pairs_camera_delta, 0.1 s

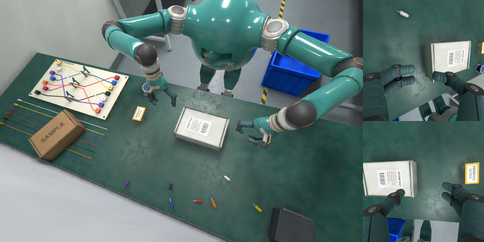R -77 -82 739, 17 58 79, -92 -20 34, 76, tips 0 -47 146, 12 46 147, -12 46 147. L 257 58 676, -34 33 88, -84 -53 -12, 30, tips 0 24 129, 12 -23 130, -12 -23 130. Base. Camera 824, -12 -39 -91

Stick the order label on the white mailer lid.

done
